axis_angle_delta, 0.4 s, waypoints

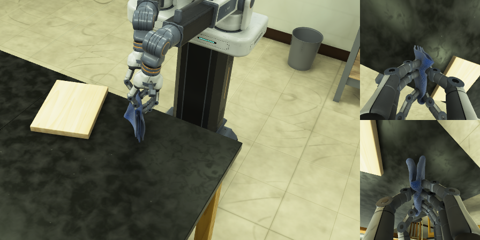R 658 93 144, 31 13 -94, -61 79 -9, 5, tips 0 -15 145, 12 9 145, -12 5 147. L 720 140 144, 7 -13 -99, 58 -80 15, 5, tips 0 16 145, 12 -5 147, -12 -6 146. Camera 1743 721 1106, -70 -30 -65, -45 89 7

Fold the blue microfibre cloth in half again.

right position: 3.3 -4.3 1.3; rotation: -0.61 -0.78 0.11 16.6; gripper: 0.0; thumb: 0.0 1.3 -0.5; index: 0.0 -0.7 -0.3; middle: 0.0 -1.4 -0.7
left position: 3.3 -4.3 1.2; rotation: -0.88 -0.46 -0.06 15.9; gripper: 0.0; thumb: 0.0 -1.4 -0.6; index: 0.0 1.3 -0.6; middle: 0.0 1.0 -0.5
